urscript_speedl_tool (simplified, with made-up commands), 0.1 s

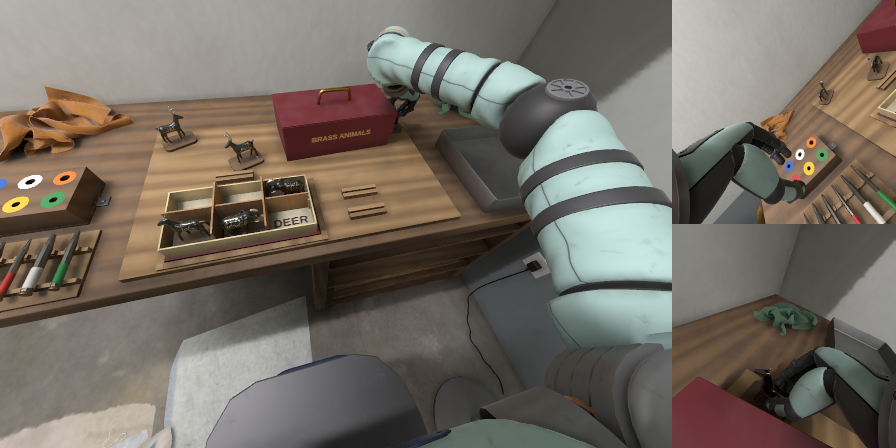R 186 339 598, -12 92 36, 97 3 23, 12, tips 13 25 105, 18 51 105, 4 49 106. L -482 154 160, 0 100 0, 24 0 -97, 33, tips 13 -17 105, 18 -62 106, 4 -62 105. Base. Camera 399, 5 84 54, 100 -6 0

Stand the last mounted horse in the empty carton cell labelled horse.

right: speedl(in_tool([0.012, -0.001, -0.023, 0.00, 0.00, 0.00]), a=5)
right: rq_move(255)
right: set_thumb([0.000, 0.018, -0.007])
right: set_index([0.000, -0.011, -0.005])
right: set_middle([0.000, 0.000, 0.000])
left: speedl(in_tool([0.000, 0.000, 0.000, 0.00, 0.00, 0.00]), a=5)
left: rq_move(152)
left: set_thumb([0.000, 0.000, 0.000])
left: set_index([0.000, 0.000, 0.000])
left: set_middle([0.000, 0.000, 0.000])
set_base([0.000, 0.000, 0.00])
